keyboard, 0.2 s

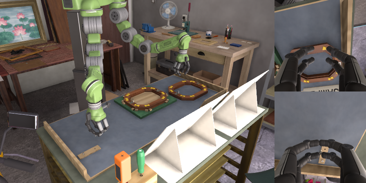R -203 680 876, 0 100 -1, 78 -1 -62, 0, tips 19 -8 131, 18 4 131, -18 10 131, -18 -9 131. L 315 648 1535, 0 100 0, 88 0 48, 32, tips 19 24 146, 18 -24 147, -18 -24 147, -18 24 147. Base. Camera 1633, -1 46 89, 100 2 0

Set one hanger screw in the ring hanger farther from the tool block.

R> d23 r19 w32 q1 L> x1
